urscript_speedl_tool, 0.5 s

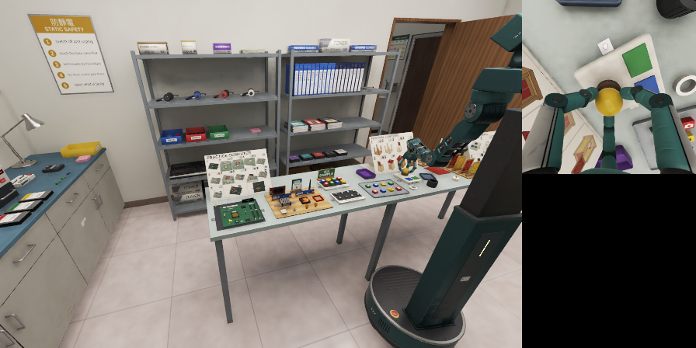R 1072 745 1456, 0 100 0, -66 0 -75, 39, tips 0 -27 153, 24 14 152, -25 14 153. Base. Camera 810, -1 46 89, 100 2 0

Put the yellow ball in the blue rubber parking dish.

speedl(in_tool([0.054, -0.046, -0.058, 0.00, 0.00, 0.00]), a=5)
rq_move(213)
set_thumb([0.000, 0.000, 0.000])
set_index([0.000, 0.000, 0.000])
set_middle([0.000, 0.000, 0.000])
set_base([0.000, 0.000, 0.000])
